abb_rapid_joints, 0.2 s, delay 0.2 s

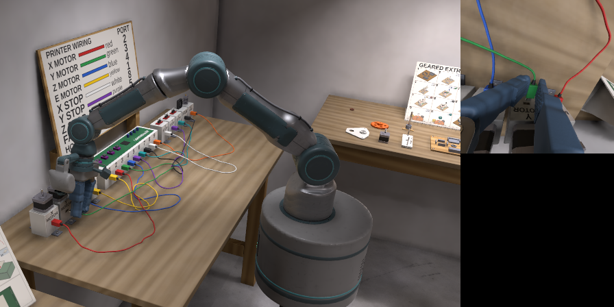R joints -22 49 75 16 52 13, 653 306 888, 1 23 -97, 0 97 23, 14. Torso joints 143. Base. Camera -115 1342 1701, 26 -86 -43, -94 -33 7
MoveAbsJ [-21.8,48.7,75.1,15.7,51.5,12.6], vmax, fine, tool0;
g_MoveTo 14.5;
Set_torso [143.1];
Set_base [0.0,0.0,0.0];

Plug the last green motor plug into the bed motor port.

MoveAbsJ [-21.7,49.9,73.1,15.2,52.4,12.9], vmax, fine, tool0;
g_MoveTo 5.5;
Set_base [0.1,0.0,0.0];
